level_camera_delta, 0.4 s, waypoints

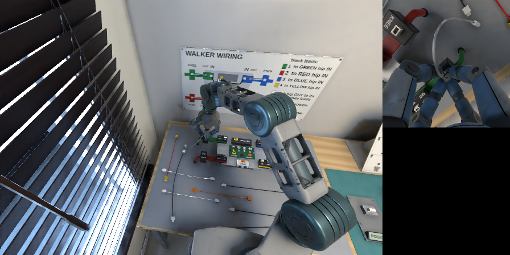R 78 691 569, 0 100 0, 15 0 99, 15, tips 0 -22 158, 19 0 160, 0 13 158, -9 0 156. Base. Camera 805, 0 75 66, 100 0 0

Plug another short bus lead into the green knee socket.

R500503506500500500501t500504499i493500497m500505500r503500501
